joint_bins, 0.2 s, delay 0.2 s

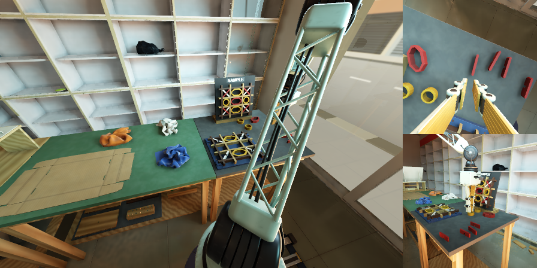R joints 80 41 86 1 54 29, 183 -845 115, 1 2 -100, -94 34 0, 18. Torso joints 28. Base. Camera 37 145 651, 52 -60 -61, -75 -66 0

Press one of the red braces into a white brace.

130 135 125 128 125 131 26 128 128 128 128
